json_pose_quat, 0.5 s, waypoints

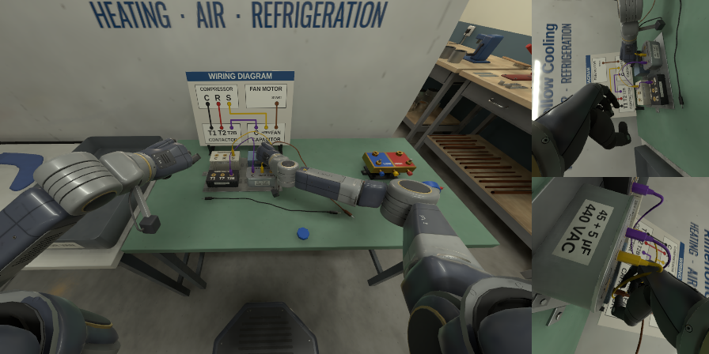R 695 -38 78, 85 -33 -42, 38 92 6, 7, tips 17 31 107, 18 62 108, 7 43 70, -10 40 61, -22 40 55. L 460 226 231, 60 36 -71, -58 81 -8, 17, tips 17 -24 107, 17 -69 108, 6 -44 74, -10 -40 65, -21 -38 59. Base. Camera 113 -1 571, 67 -2 -74, -2 -100 0
{"right": {"position": [0.695, -0.038, 0.078], "rotation": [0.532, 0.180, 0.823, -0.082], "gripper": 0.007, "thumb": [0.017, 0.031, 0.107], "index": [0.018, 0.062, 0.108], "middle": [0.007, 0.043, 0.070], "ring": [-0.010, 0.040, 0.061], "little": [-0.022, 0.040, 0.055]}, "left": {"position": [0.460, 0.226, 0.231], "rotation": [0.371, -0.295, 0.877, 0.079], "gripper": 0.017, "thumb": [0.017, -0.024, 0.107], "index": [0.017, -0.069, 0.108], "middle": [0.006, -0.044, 0.074], "ring": [-0.010, -0.040, 0.065], "little": [-0.021, -0.038, 0.059]}, "base": [0.000, 0.000, 0.000]}

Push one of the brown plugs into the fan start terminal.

{"right": {"position": [0.642, -0.041, 0.148], "rotation": [0.513, 0.226, 0.824, -0.088], "gripper": 0.015, "thumb": [0.017, 0.025, 0.106], "index": [0.017, 0.068, 0.108], "middle": [0.007, 0.043, 0.073], "ring": [-0.010, 0.040, 0.066], "little": [-0.021, 0.039, 0.059]}, "left": {"position": [0.476, 0.109, 0.177], "rotation": [0.225, -0.294, 0.929, -0.004], "gripper": 0.018, "little": [-0.022, -0.039, 0.059]}}
